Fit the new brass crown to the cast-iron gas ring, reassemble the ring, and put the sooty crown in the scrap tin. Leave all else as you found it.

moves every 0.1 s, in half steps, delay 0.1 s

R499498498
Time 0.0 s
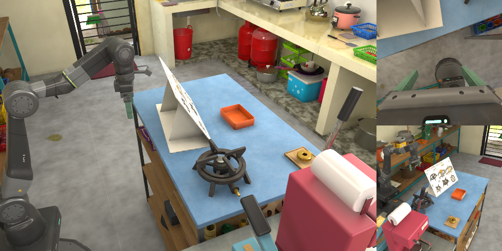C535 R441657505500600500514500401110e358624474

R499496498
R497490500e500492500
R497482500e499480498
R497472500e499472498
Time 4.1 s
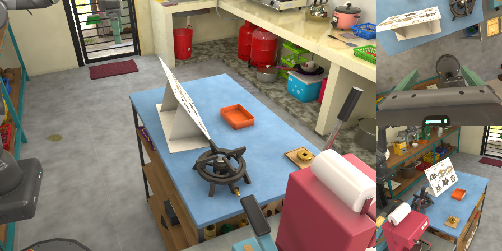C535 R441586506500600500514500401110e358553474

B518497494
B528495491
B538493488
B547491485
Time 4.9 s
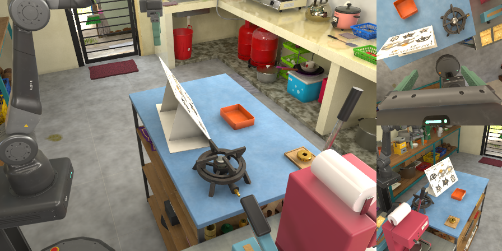C535 R482585496500600500506500400110e397553471

B566487479
B565488479
R496498498 B562488480
B558489481
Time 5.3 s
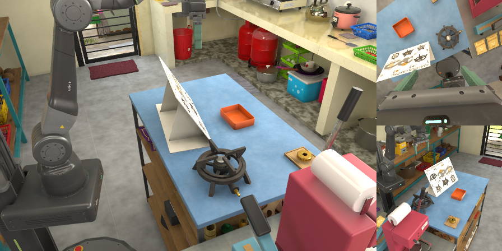C535 R514586487500600500500500400110e427553467

B552490484
B544492486
B534494489
B524496492
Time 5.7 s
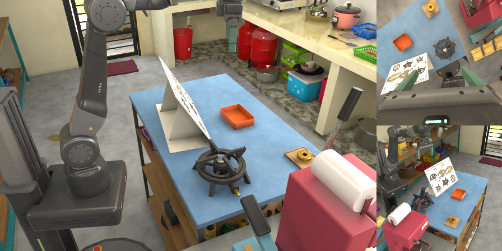C535 R535586479500600500495500400110e447552463

B514498496
hold
hold
hold
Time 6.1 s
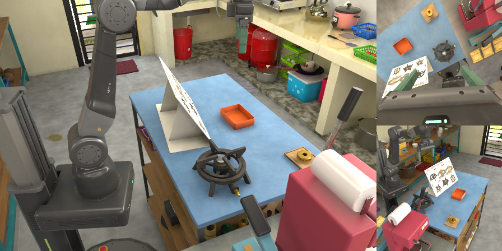C535 R538585478500600500495500400110e450552462

hold
hold
hold
hold
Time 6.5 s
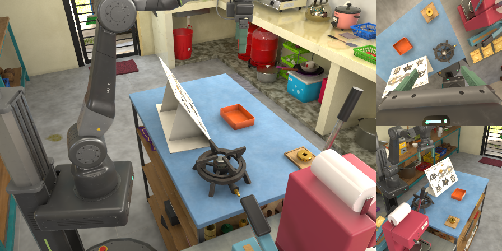C535 R538586478500600500495500400110e451553462

R495510497500502500460
R493524495500504500460
R489546493500506500460
R487568490500508500460
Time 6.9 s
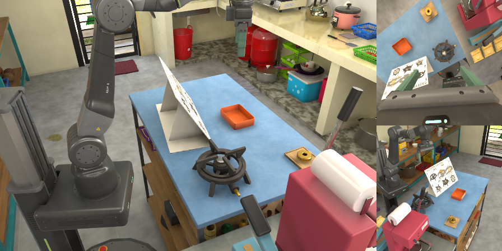C535 R537591477500600500492500400083e448552461

R484584487500510500473
R483594485500512500500
R481598487502514499500
R481598487502514499500
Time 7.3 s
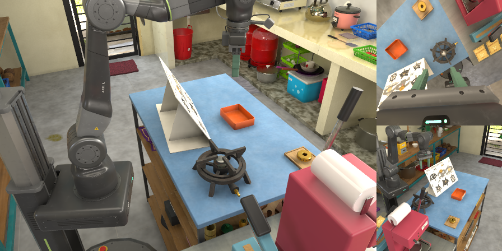C535 R534612474500600500483500401056e443550459

R481598487499512498500
R483598485499512498500
R481598487500512500500
R483598485500512500500
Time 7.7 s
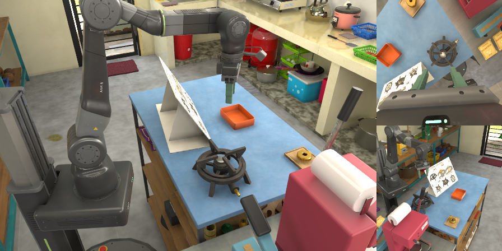C535 R531633472500600500474500403056e443550458

R484598487500512500500
R483598488500512500500
R483600488500514500500
R484598487502512499500
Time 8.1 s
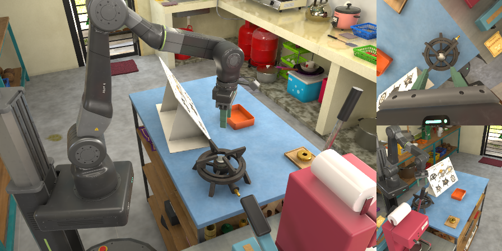C535 R528655469499600500465500406056e448551460

R488590489502508499500
R492578493499506498500
R496556498
R497532500
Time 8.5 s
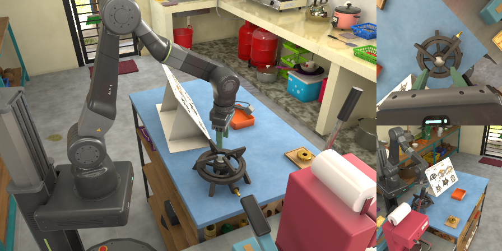C535 R526672468500600500461500408056e456554462

R496514498
hold
hold
hold
hold
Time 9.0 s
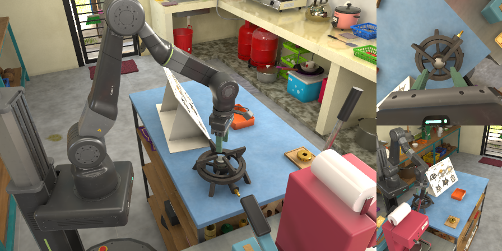C535 R526674468500600500461500408056e456555462

hold
R497496500
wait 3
R499506498
R499516498
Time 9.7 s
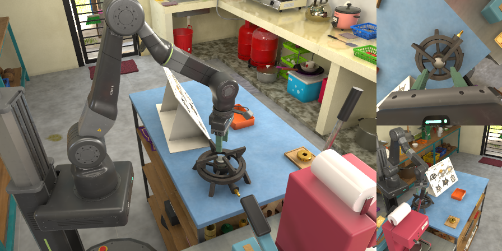C535 R526674468500600500461500408056e457555462

R497530500
R496542501
R496542501
R497538500
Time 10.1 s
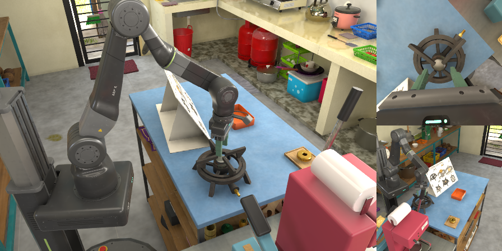C535 R526682468500600500461500408056e461557464

R499526498
R497516500500500500460
R497508500502500499460
R497504500502500499460
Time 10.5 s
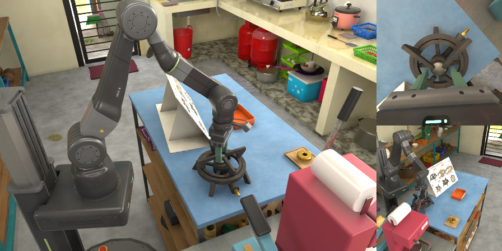C535 R526687468500600500461500408056e464559465

R497502497500500500500
R499500498500500500462
hold
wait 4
R497486500
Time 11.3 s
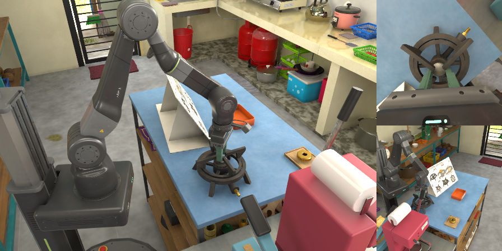C535 R526687468500600500461500408034e465559465

R498470501
R504442512
R514424530
R531428557
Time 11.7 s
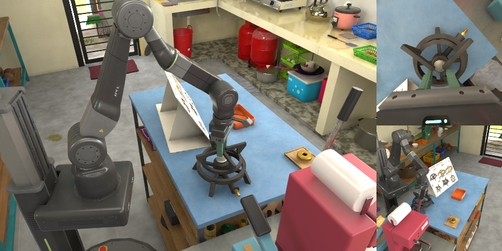C535 R527678471500600500461500408034e459556464

R543454581
R550484596
R551500598
R550508596
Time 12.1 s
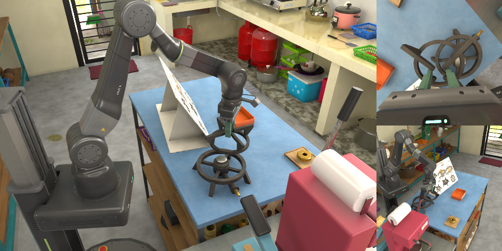C535 R538674490500600500461500408034e464561473

R548514595
R545532587
R540552578
R528570557
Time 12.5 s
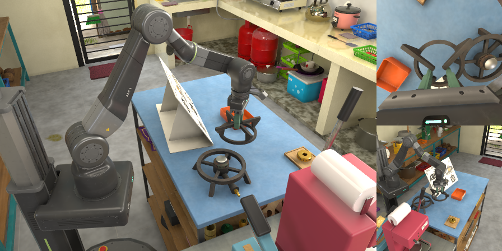C535 R548682509500600500461500408034e475572485

R519576536
R507564515
R501544504
R499526498
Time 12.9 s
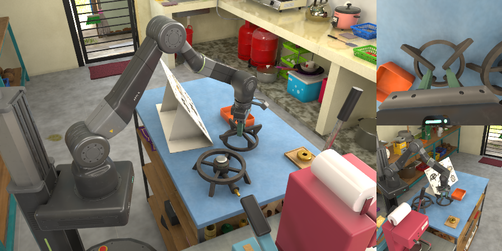C535 R551697515500600500461500408034e482580491

R497522497500500500522
R497512497
hold
hold
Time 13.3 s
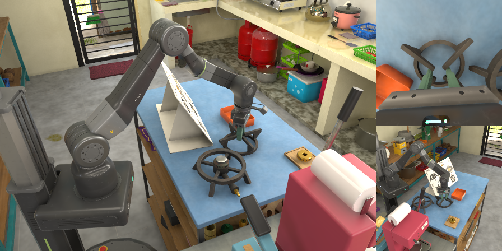C535 R551700515500600500461500408034e483582492

hold
hold
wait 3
R499486498
R499472496
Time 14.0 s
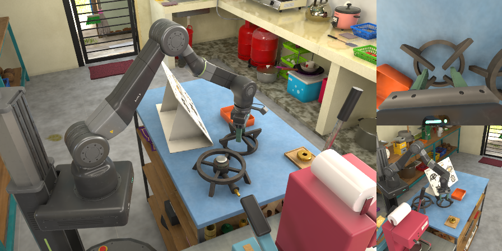C535 R551700515500600500461500408056e483582491

R494450489
R487434477
R476430455
R466440435500500500520
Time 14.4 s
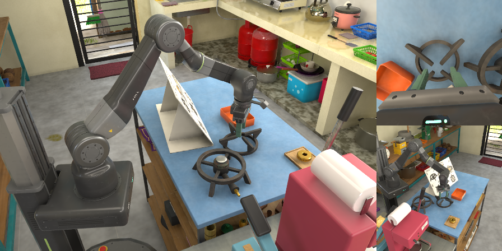C535 R549689511500600500461500408056e477574486

R457460419
R453476410
R451486408
R450488409
